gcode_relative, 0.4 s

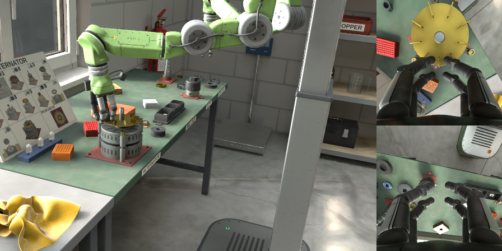R 398 -412 241, 0 0 -100, -24 97 0, 23, tips 18 -19 146, 18 20 147, -18 19 146, -18 -19 147. L 512 351 138, -8 -12 -99, -77 64 -2, 15, tips 19 15 146, 18 -16 146, -18 -15 146, -18 15 146. Base. Camera -118 1477 614, 27 -89 -36, -94 -32 8

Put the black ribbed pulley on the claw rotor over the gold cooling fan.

T1 G91 G1 X0.0 Y0.0 Z0.0 A0.0 B0.0 C0.0 S23.3
T2 G91 G1 X0.0 Y-0.4 Z24.6 A5.4 B-3.4 C-0.2 S15.0
